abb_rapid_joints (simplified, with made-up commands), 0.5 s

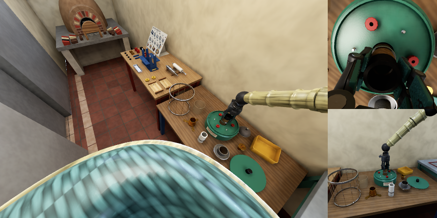R joints 105 9 37 83 -61 -45 45, 811 -17 872, 0 0 -100, 16 -99 0, 46. Torso joints 780. Base. Camera 106 49 1621, 46 40 -79, 66 -75 0
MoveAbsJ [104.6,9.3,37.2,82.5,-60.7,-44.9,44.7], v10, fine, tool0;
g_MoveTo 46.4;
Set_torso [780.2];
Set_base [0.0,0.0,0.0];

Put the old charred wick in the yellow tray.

MoveAbsJ [110.3,11.5,39.6,85.8,-58.8,-49.2,44.1], v200, fine, tool0;
g_MoveTo 37.8;
